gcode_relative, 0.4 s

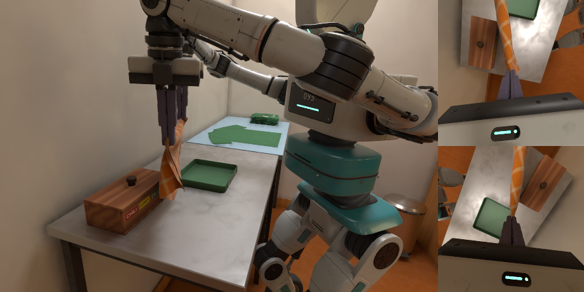R 495 -155 248, 3 10 -99, 97 -26 0, 2. L 561 89 248, -3 -11 -99, -97 26 0, 2. Base. Camera 611 590 396, -30 -90 -31, -95 30 4

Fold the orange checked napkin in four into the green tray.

T1 G91 G1 X0.0 Y0.0 Z0.0 A0.0 B0.0 C0.0 S3.9
T2 G91 G1 X0.0 Y0.0 Z0.0 A0.0 B0.0 C0.0 S4.3
